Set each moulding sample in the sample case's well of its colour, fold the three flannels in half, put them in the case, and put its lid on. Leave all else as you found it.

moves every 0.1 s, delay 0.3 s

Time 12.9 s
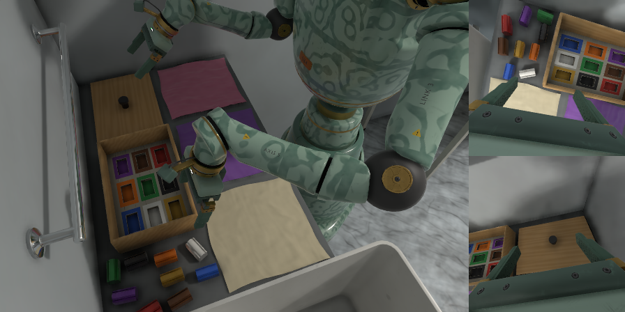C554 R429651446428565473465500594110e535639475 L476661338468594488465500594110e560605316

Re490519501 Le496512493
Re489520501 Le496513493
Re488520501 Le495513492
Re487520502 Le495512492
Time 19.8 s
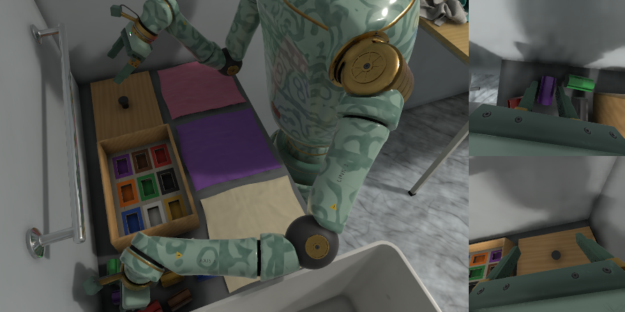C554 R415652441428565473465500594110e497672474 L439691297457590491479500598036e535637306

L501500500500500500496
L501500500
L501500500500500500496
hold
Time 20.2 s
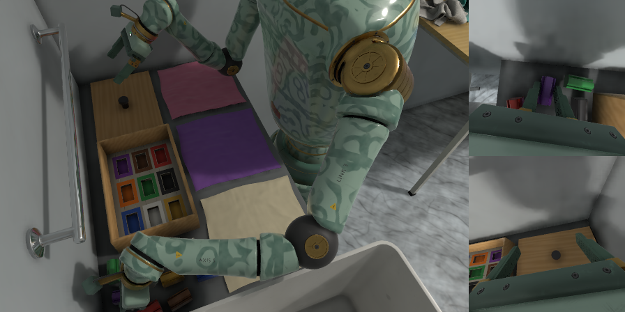C554 R415652441428565473465500594110e497672474 L439691297457590491479500598028e535637306

L500500500500500500496
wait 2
L505489500
L510479501
L513473503
L514473506500501500500
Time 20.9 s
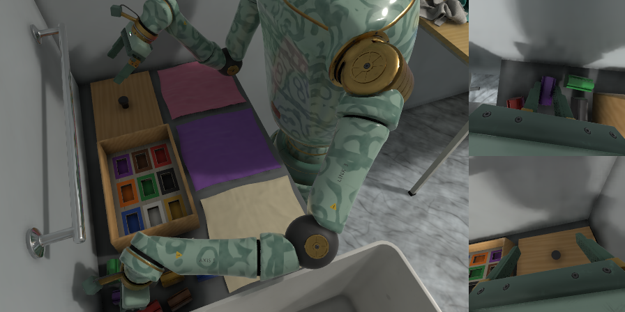C554 R415652441428565473465500594110e497672474 L439691297457590491479500598025e535637306

L516469514500505500500
L518466523501510500500
L517469530501515499500
L514475533500517499500
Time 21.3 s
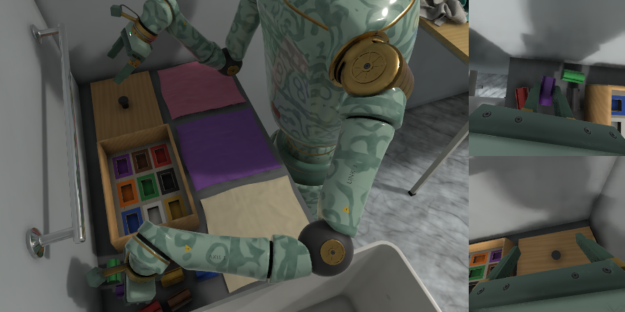C554 R415652441428564473465500594110e497672474 L444681298457590490480501598025e540634302

L508486532500517500500
L502495529500516500500
L499499527500515500500
L499499527500515500500
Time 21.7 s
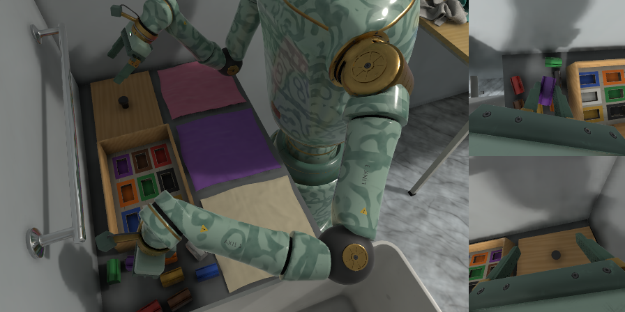C554 R415652441428564473465500594110e497672474 L451668310456590499499501600025e546629297

L498499527500515500500
L497499527499515500500
L496499527499515501500
L496500528499515501500
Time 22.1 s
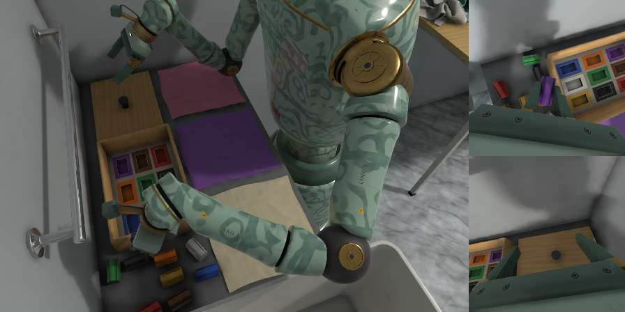C554 R415652441428565473465500594110e497672474 L451667322457590509522501598025e544630298

L496500528499515501500
L495499528499515501500
L493499528499515501500
L492500529499515501500
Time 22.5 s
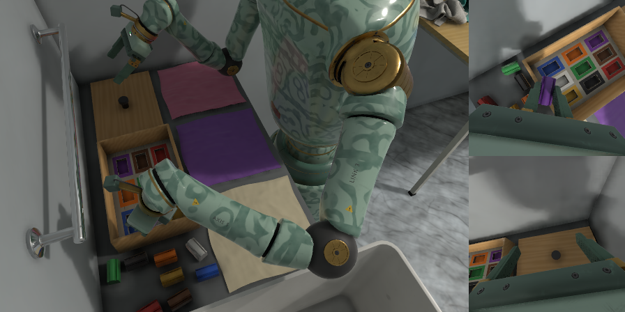C554 R415652441428565473465500594110e497672474 L449667334459590517543503590025e539632301

L491501530499516500500
L489502532499516501500
L487504534500517501500
L486507536500518501500
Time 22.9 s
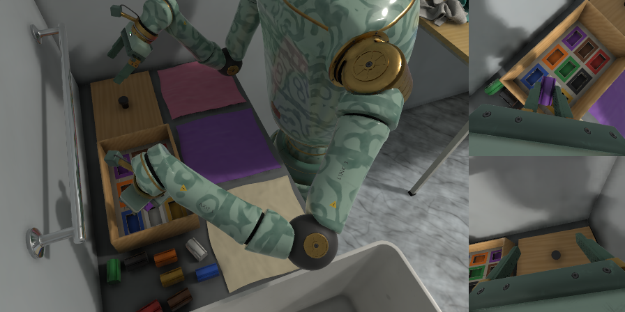C554 R415652441428565473465500594110e497672474 L447667346463590524563505578025e532633305

L485510537499518502500
L484512537499517502500
L484513534500515502500
L485513530500512501500
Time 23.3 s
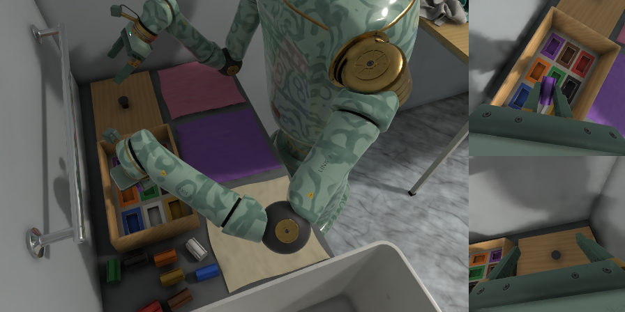C554 R415652441428565473465500594110e497672474 L440670363471590533583507556025e519636316

L486513524500508501500
L486512520500505501500
L486512515500502500500
L484512512499501500500
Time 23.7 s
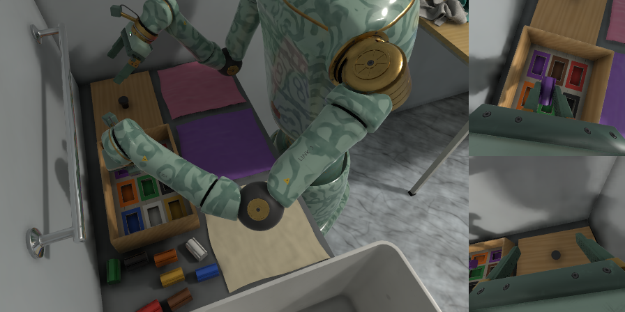C554 R415652441428565473465500594110e497672474 L434675376476589538592508538025e512637325

L482513508
L483512505500500500500
L490507502
hold
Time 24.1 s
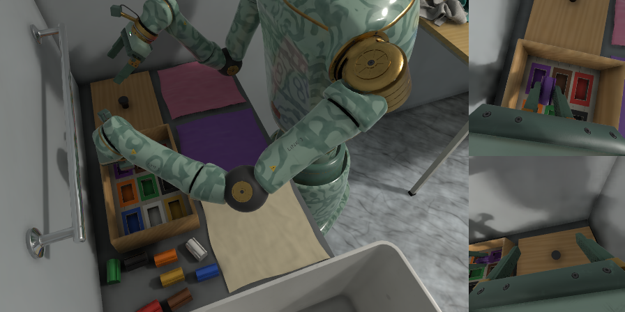C554 R415652441428565473465500594110e497672474 L427681383479590539594508533025e506638335

hold
hold
hold
hold
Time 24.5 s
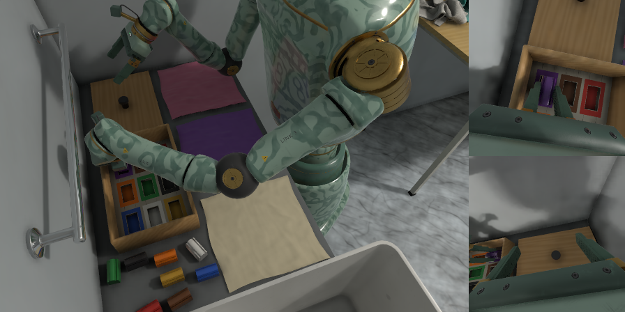C554 R415652441428565473465500594110e497672474 L422685385479590539594508533025e503637340

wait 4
L500501500501500499500
L499503500501500498500
L498503501502501498500
L497503501502501498500
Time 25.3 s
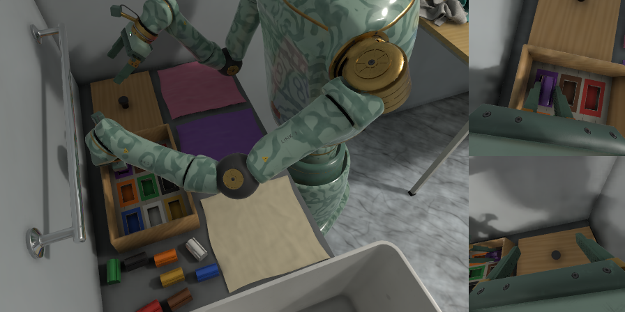C554 R415652441428565473465500594110e497672474 L423685384479590539594508533025e503637340

L498503500
L500503500
L501503500
L500503500500500499500
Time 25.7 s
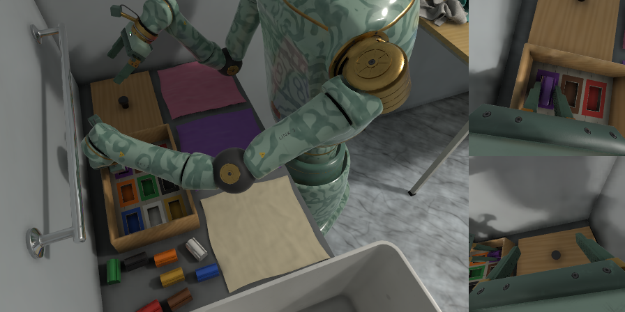C554 R415652441428565473465500594110e497672474 L421687384482589541595504532025e501636343

L500503500
L500503500
hold
hold
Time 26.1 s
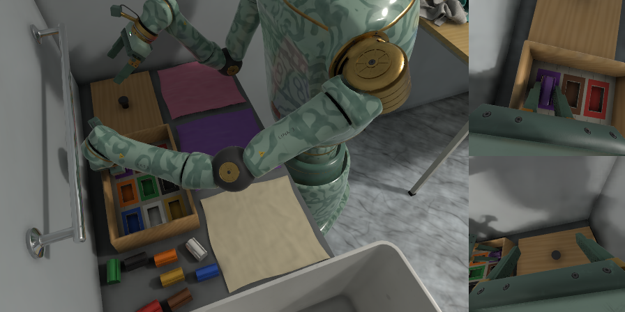C554 R415652441428565473465500594110e497672474 L421688384483589542595503532025e501636344

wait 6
L501499501500500500510
L501499501500500500509
hold
hold
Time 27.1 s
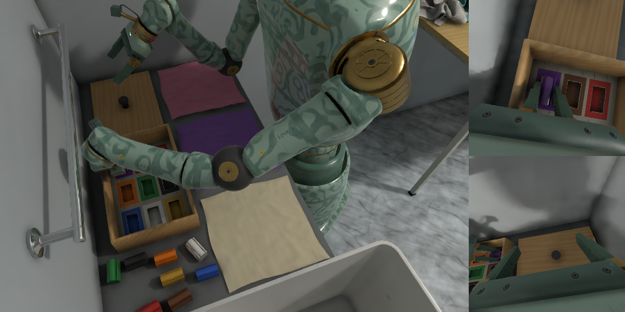C554 R415652441428565473465500594110e497672474 L421689384483589541595503532025e501636344

L501499496500500501500
L504497489499499503500
L506495482498499504500
L507493479498499503500
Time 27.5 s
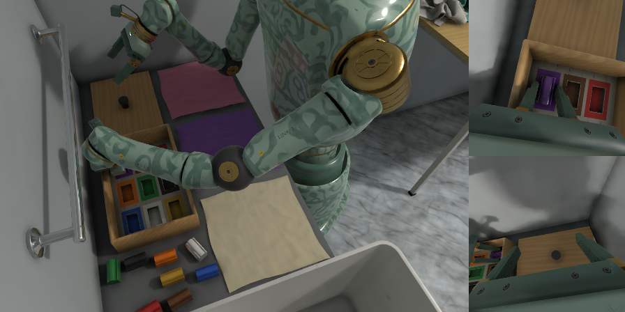C554 R415652441428565473465500594110e497672474 L421689384483589541595503532034e501636344

L510489479499498502500
L515485480499495501500
L522481480500491499500
L528476480501487498500
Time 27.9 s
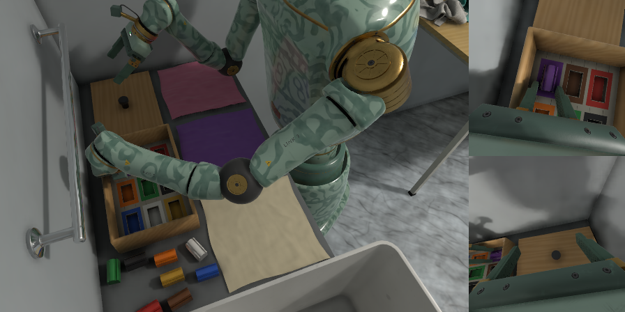C554 R415652441428565473465500594110e497672474 L423687378479589539594508533034e505638337

L526478484501488498500
L515488493
L504497499500498499500
hold
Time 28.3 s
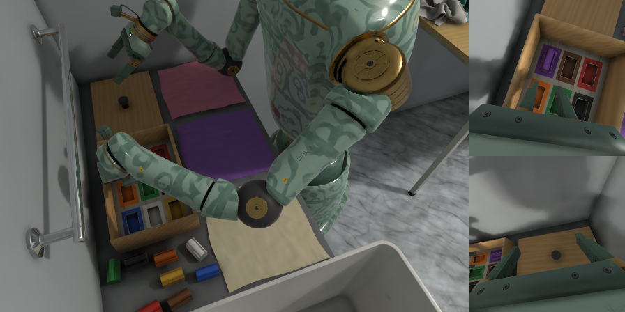C554 R415652441428565473465500594110e497672474 L432679369473590536589508546034e514639324

hold
L511494490501493499500
L521488479502485498500
L525486475502482498500
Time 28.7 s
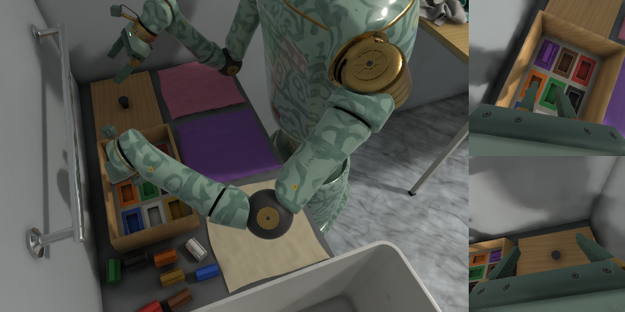C554 R415652441428565473465500594110e497672474 L436676367472590534586507551034e517638320

L525488476502482498500
L525491476502482498500
L525493475502482498500
L525494474501482498500
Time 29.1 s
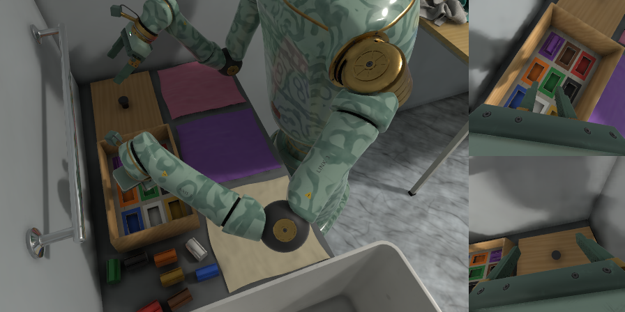C554 R415652441428564473465500594110e497672474 L444671358467590530573504568034e528636310

L525496475501483498500
L525499475500483499500
L524501475500482500500
L524502474500482500500
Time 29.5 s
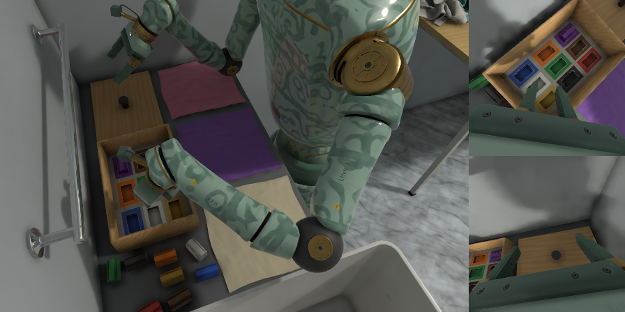C554 R415652441428565473465500594110e497672474 L453669349462590524555501583034e537634303

L524503474500482499500
L524506474500482499500
L525508475500482500503
L525509474500482500500
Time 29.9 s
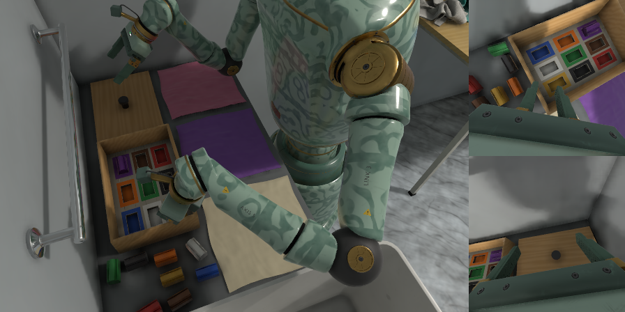C554 R415652441428565473465500594110e497672474 L464669338458590514531500595034e551630297

L524510474500482500500
L524513474500482499500
L525515474500482499500
L525516474499482500500
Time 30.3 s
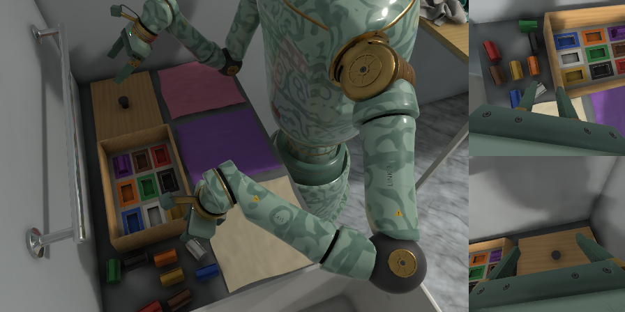C554 R415652441428565473465500594110e497672474 L475672326456590502504500600037e564625293

L524516476499484500500
L515510485499490500500
hold
hold
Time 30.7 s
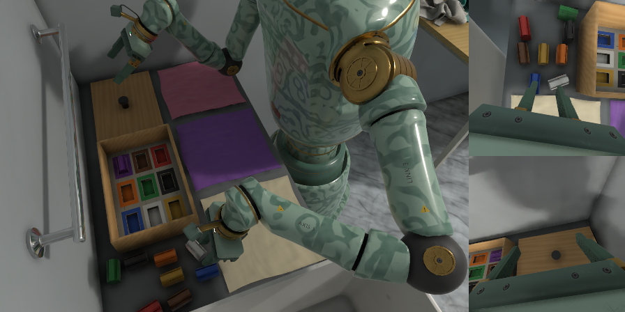C554 R415652441428565473465500594110e497672474 L485679315457590490476500597037e575620292

hold
hold
L495509498501500498500
L491517497502501496500
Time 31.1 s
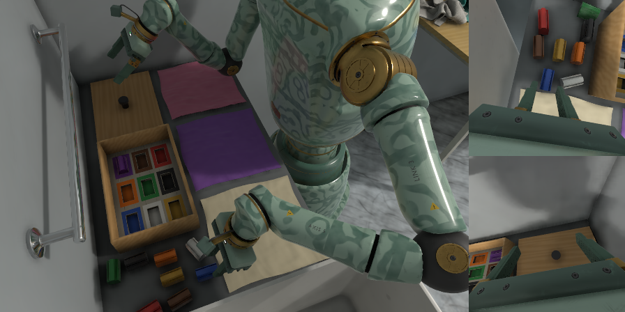C554 R415652441428565473465500594110e497672474 L489681311458590486468500595037e577618291

L491518497
L493514497
L496509498
L498505499
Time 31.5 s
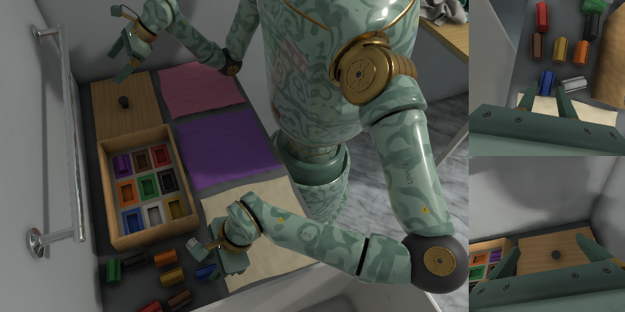C554 R415652441428565473465500594110e497672474 L486686310461591488469500595037e575621292

L499504500
L499503500
hold
L500500500
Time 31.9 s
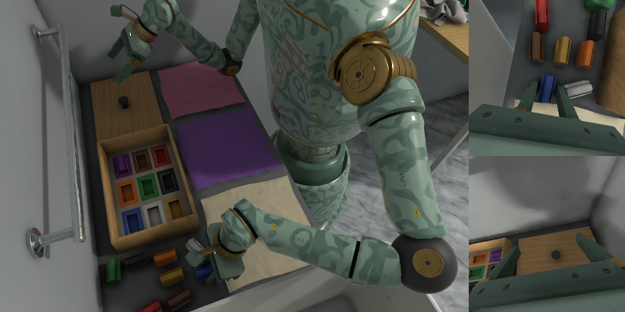C554 R415652441428565473465500594110e497672474 L485690309461591488469500595037e573625293

L500500500500500500496
hold
L500499500500500500496
L501499500499500500496
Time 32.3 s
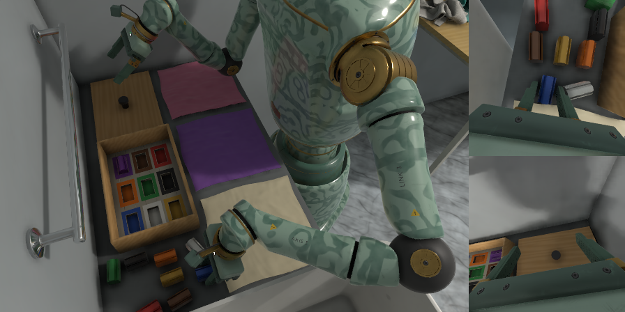C554 R415652441428565473465500594110e497672474 L484691309461591488469500595037e573625293

L501499500499500500496
L500500500500500500496
L500500500500500500496
L500499501500500500496
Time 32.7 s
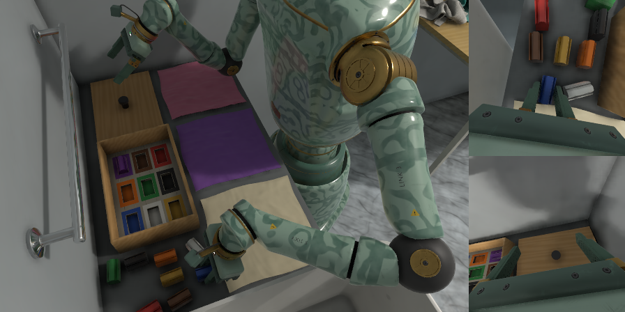C554 R415652441428565473465500594110e497672474 L484691309461591487469500595027e573625293

hold
L500500500500500500496
hold
hold
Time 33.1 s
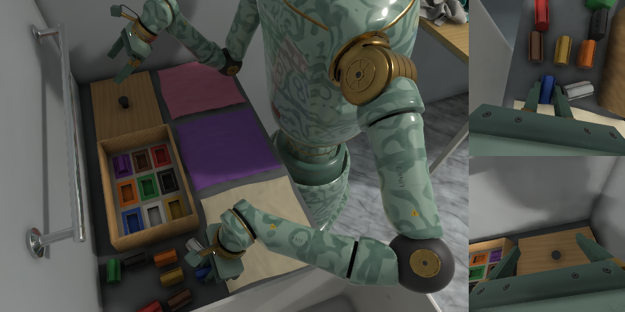C554 R415652441428565473465500594110e497672474 L484691309462591487469500595025e572625293

L500485501
L499471501
L498468502
L496473503500501500500
L493477505500505500500
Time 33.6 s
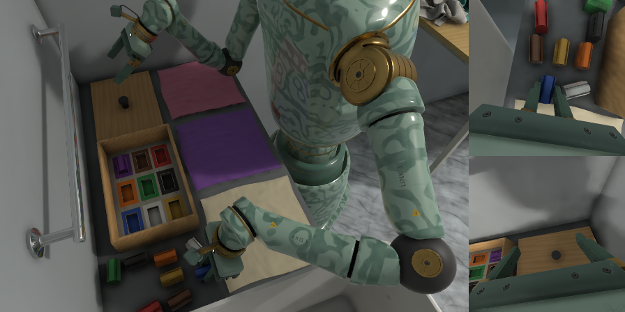C554 R415652441428565473465500594110e497672474 L484687309461591487469500595025e572625293

L491479508501509500500
L488481511500513500500
L485483514500516500500
L484486515500518500500
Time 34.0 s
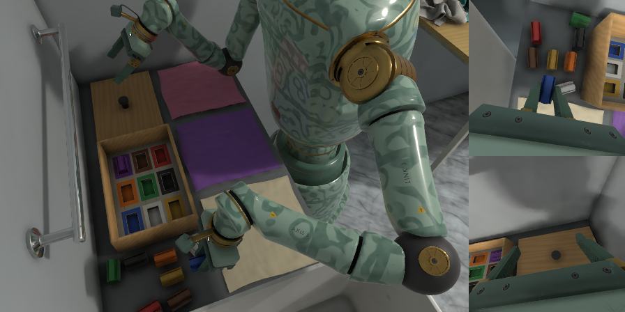C554 R415652441428565473465500594110e497672474 L482675311461591489474500596025e571621292

L484488515501519501500
L484492515501518501500
L485495516500517501500
L486498516500515500500
